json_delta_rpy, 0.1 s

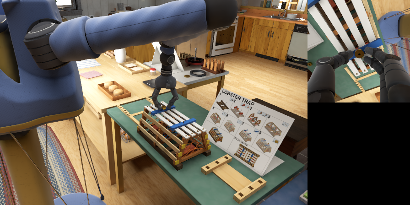R 600 -97 981, -2 1 -100, -94 34 2, 30, tips 0 -27 177, 15 26 178, -15 26 178. Camera 96 -1127 1575, 35 82 -45, 92 -39 1

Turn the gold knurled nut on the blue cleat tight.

{"arm": {"position": {"x": 0.4, "y": 0.7, "z": 0.1}, "rotation": {"roll": 0.0, "pitch": 0.1, "yaw": 10.2}}}
